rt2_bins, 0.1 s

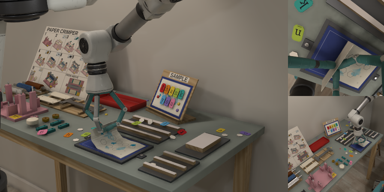R 424 31 22, 0 -13 -99, 6 -99 13, 0, tips 0 -6 167, 5 4 168, -6 4 167. Base. Camera -344 -830 510, 71 64 -29, 67 -74 0

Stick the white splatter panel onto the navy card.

0 128 129 125 128 128 128 255 128 128 128 128 128 128 128 128 128 128 128 128
